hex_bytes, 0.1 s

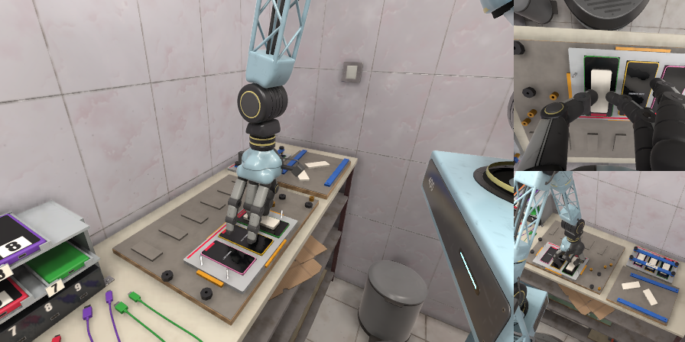R 15 387 565, 1 100 -1, -52 -1 -85, 13, tips 0 -15 176, 30 95 176, 0 22 178, -30 94 176. Camera 447, 0 43 90, 100 -1 0

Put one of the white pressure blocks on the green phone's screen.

800800800800800800FFF8007B580C80086F7C58008338138008667C7
